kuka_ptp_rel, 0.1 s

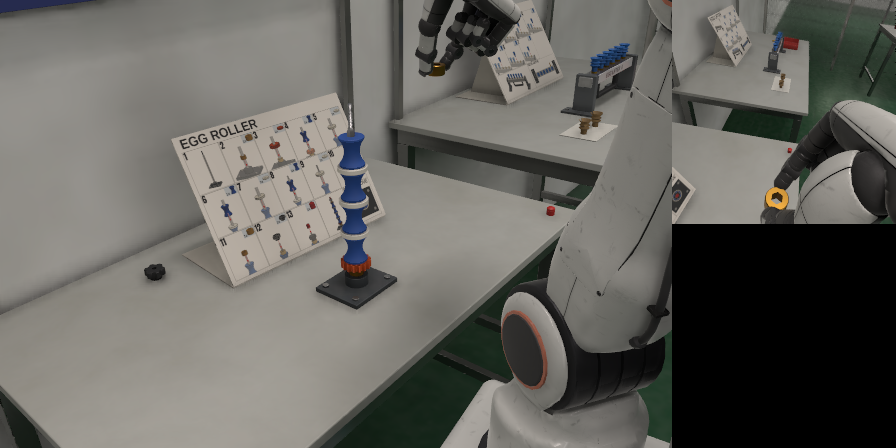R joints 39 -22 112 -50 67 69, 387 -365 413, 41 -14 -90, -30 -95 1, 11, tips 22 43 176, 23 86 178, 10 64 89, -14 61 79, -31 59 72. Torso joints 405. Base. Camera -34 513 617, 52 -73 -44, -82 -57 -5

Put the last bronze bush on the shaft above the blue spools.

PTP_REL {A1 -4.96, A2 1.43, A3 -0.76, A4 -5.46, A5 6.06, A6 6.25}
GRIP(0.0)
